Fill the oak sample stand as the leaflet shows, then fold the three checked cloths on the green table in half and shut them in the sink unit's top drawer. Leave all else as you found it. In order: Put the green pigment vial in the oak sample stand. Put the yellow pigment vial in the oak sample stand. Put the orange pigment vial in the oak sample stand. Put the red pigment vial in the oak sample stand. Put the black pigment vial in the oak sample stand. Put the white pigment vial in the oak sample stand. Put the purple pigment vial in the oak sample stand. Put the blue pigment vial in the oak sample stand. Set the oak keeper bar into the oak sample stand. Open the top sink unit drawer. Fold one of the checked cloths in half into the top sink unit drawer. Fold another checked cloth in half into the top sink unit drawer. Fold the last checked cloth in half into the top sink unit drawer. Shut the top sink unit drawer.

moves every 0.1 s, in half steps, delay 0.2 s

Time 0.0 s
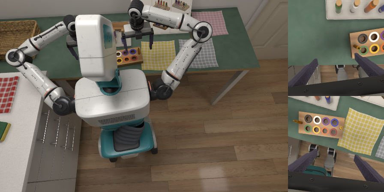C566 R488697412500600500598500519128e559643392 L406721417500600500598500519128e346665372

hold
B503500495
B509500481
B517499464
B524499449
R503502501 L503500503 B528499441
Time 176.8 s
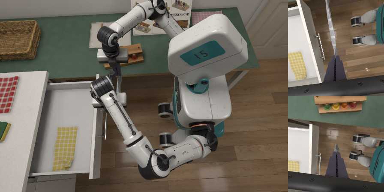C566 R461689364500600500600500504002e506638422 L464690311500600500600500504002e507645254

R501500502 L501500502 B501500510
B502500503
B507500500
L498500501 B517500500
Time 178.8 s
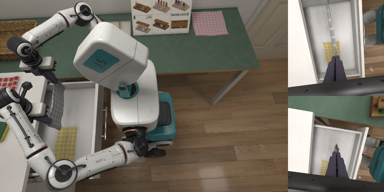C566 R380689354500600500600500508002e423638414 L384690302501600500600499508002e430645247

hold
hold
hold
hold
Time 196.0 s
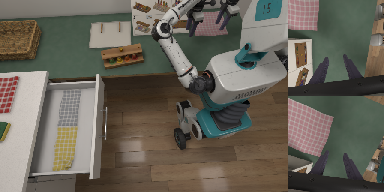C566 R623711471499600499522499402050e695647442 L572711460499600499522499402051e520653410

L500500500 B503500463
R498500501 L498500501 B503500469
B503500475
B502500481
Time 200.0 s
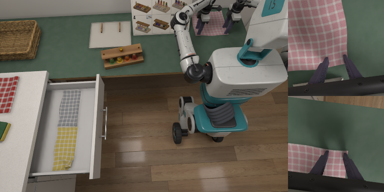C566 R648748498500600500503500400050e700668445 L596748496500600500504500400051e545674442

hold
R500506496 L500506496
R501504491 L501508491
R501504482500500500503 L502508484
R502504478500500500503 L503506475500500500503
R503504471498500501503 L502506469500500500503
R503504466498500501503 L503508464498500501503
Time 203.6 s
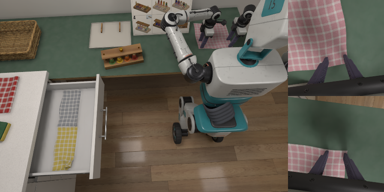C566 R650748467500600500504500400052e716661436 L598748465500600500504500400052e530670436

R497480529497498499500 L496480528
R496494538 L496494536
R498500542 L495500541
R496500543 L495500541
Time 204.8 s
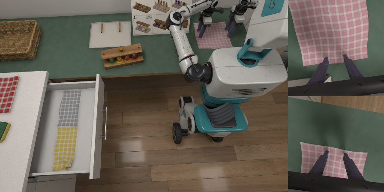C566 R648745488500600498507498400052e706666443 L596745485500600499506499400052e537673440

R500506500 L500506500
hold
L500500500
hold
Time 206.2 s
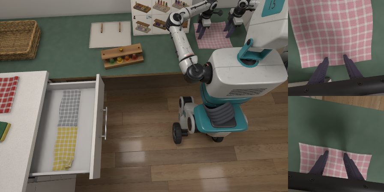C566 R648748488500600500507500400052e706667443 L596748485500600500506500400052e537674440

R500508500500500500493 L500508500500500500493
hold
R500506500
R500506500498500501504 L500508500500500500504
R500508500
hold
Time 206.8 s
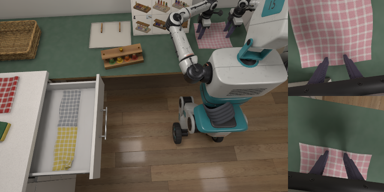C566 R648748488500600500507500400045e706667443 L596748485500600500506500400052e537674440

hold
hold
R500506500
hold
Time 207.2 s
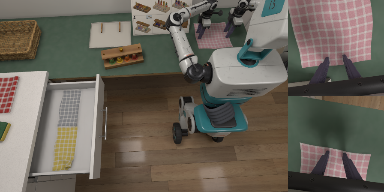C566 R648748488500600500507500400046e706667443 L596748485500600500506500400047e537674440

R500508500
hold
hold
hold
hold
hold
L500510500
hold
R500506500
hold
R500508500 L498508501
hold
hold
hold
hold
L500510500
hold
hold
hold
hold
hold
L498508501
hold
hold
R500506500 L500510500
hold
R500508500
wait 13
R500508500500500500494 L498508501499500498492
hold
R500508500498500501494 L500510500
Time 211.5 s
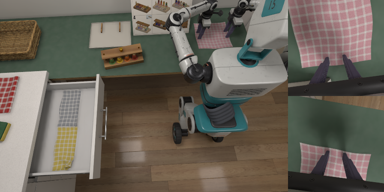C566 R648748488500600500507500400046e706667443 L596748485500600500506500400047e537674440

hold
hold
hold
R502506499499500498493 L499510503500500500494
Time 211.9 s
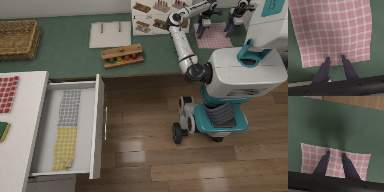C566 R648748488500600500507500400041e706667443 L596748485501600500506500400040e537674440

hold
R500508500498500501494 L498508501500500500493
hold
R500508500500500500493 L498510501498500501494
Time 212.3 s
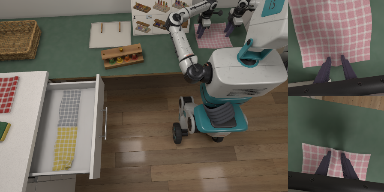C566 R648748488500600500507500400034e706667443 L596748485501600500506500400034e537674440

hold
R500508500498500501494 L498510501500500500493
hold
R501508502500500500494 L500510500500500500494
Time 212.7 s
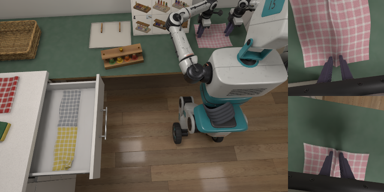C566 R648748488500600500507500400016e706667443 L596748485500600500506500400016e537674440

hold
R502508499498500501496 L500510500498500501496
hold
R501506502499500498495 L498508501500500500495
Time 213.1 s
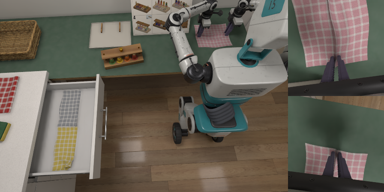C566 R648748488500600500507500400011e706667443 L596748485500600500506500400011e537674440

R501508502
R501508502 L500510500
hold
hold
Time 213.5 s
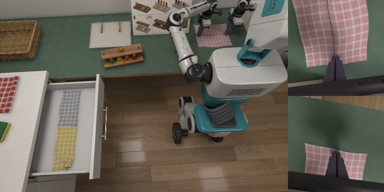C566 R648748488500600499507499400003e706667443 L596748485500600501506501400002e537674440

hold
R501504502 L500506500
R501498502 L500502500
R501490502 L500492500
R500480500 L500480500
R500468500 L498468501
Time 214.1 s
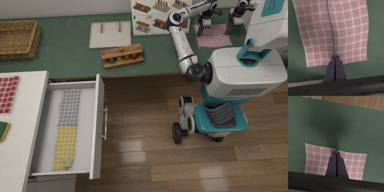C566 R648747488500600499507499400002e706667443 L596747485500600500506500400002e537674440

R500462500 L498462501
R500458500 L500458500
R500454500 L500454500
R500452500 L499454498
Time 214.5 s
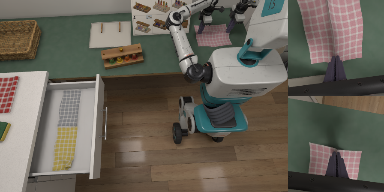C566 R648739488500600500507500400002e706664441 L596739486500600500506500400002e537671439

R500452500 L500452500e508474494
R500454500 L500452500e510472494
R500454500 L500454500
R500452500 L500454500
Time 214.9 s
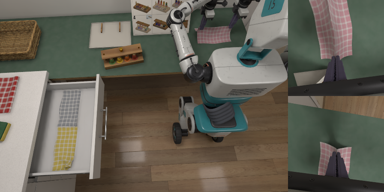C566 R648728488500600499507499400002e705660440 L596728485500600500507500400002e538666438

R500452500 L499452498
R498454496 L500454496
R499454492e494476490 L498454494
R497454488e495474487 L495456489
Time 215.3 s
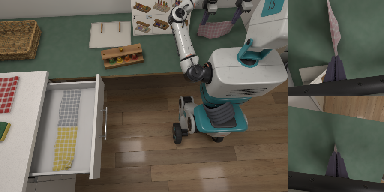C566 R648717488500600499507499400002e704656438 L596718485500600500506500400002e540662436

R496456484 L496456484
R494460481 L494458481
R492460475 L492460475
R491462473 L491462473e489476483
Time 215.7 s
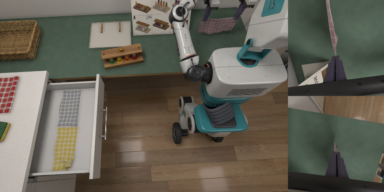C566 R647707485500600499507499400002e703651436 L595708482500600500506500400002e539657434

R490464472 L490464472498502501500
R491464469498502501500 L490464472
R492464471 L490464472
R490464472 L490464472
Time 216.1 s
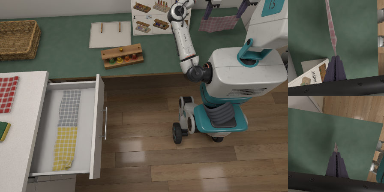C566 R645699478500600499507499400002e703647433 L593699476500600500506500400002e536653431

R490466472 L491466473e491474478
R493472477 L493472477e494468474
R494478481 L495476483e496478480
R497486488 L497484488
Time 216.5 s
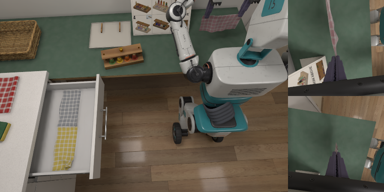C566 R643691472500600499506499400002e702643431 L591692470500600500506500400002e534647426

R498492494 L497492493
R498496496
hold
hold
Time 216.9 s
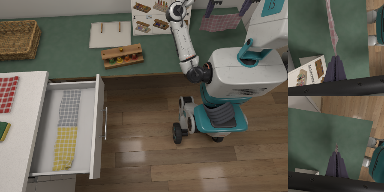C566 R642689470500600499506499400002e702642430 L590689468500600500506500400002e534646425

hold
hold
hold
hold
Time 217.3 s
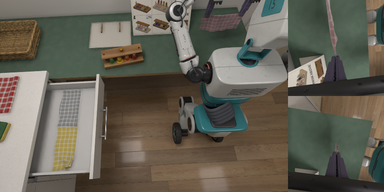C566 R642689470500600499506499400002e702642430 L590690468500600500506500400002e534646425

hold
B499500504
B498500510
B497500517
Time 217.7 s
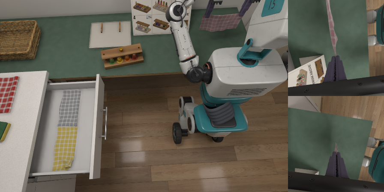C566 R642689470500600499507499400002e702642430 L590690468500600500506500400002e533646424

B496500524
B495500530
B494500536
R498500501 L497498499 B493500542
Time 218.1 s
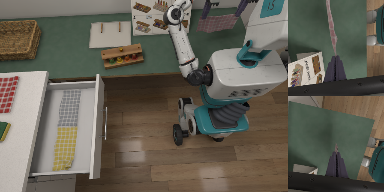C566 R634689470500600499514499401002e696642434 L582690463500600500513500401002e529646416

B492499548
B491499553
B490499558
B490500562
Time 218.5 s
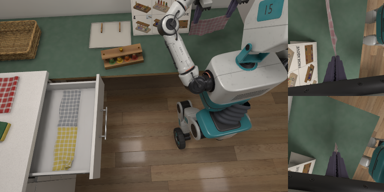C566 R618689467500600499528499404002e685642441 L568689453500600500527500404002e522646398

B489500567
B488499570
R499498498 L499500498 B488499573
B487499576
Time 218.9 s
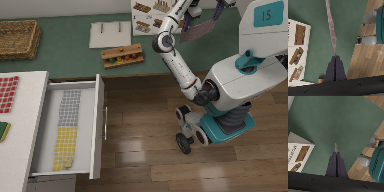C566 R596689459501600499547499412002e667642447 L550689435500600500547500412002e516646372

B487499579
B487499580
B486499581
R500500500501498502500 B486499582
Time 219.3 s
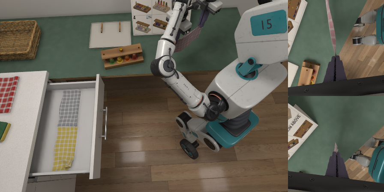C566 R576689446501600499565499424002e651642449 L536689413500600500564500423002e516646348

B486499582
B487499581
B487499580
B487499578
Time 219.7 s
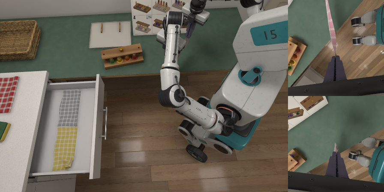C566 R554689423500600500584499446002e622642446 L525689379500600500583500445002e526646308

B487499576
B487499574
B488499570
B489499566
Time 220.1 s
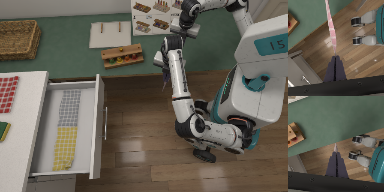C566 R542689399501600500595499468002e602642438 L524689350500600500594500466002e542646281

B490500563
B490500558
R500500500 L500500500 B491500553
B492499548
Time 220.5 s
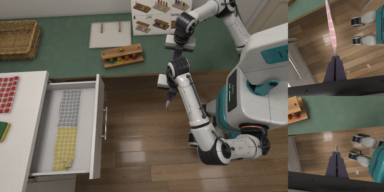C566 R536689378501600500599499487002e588642428 L528689326500600500599500486002e559646262

R499502503 B493499542
B494500536
R501500502500502500500 L501500502 B495500530
B496500524
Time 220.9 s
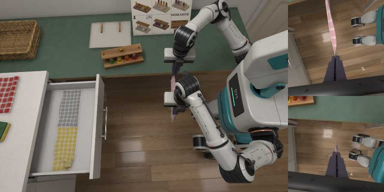C566 R534689363501600500600499501002e579642420 L534689311500600500600500499002e573646252

B497500517
R501500502 L499500503 B498500510
B500500504
B504500501
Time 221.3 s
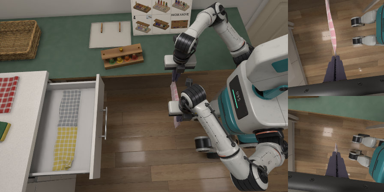C566 R535689357501600500600499505002e576642416 L537689305500600500600500505002e579646248

B510500500
B517500500
B525500500
B531500500
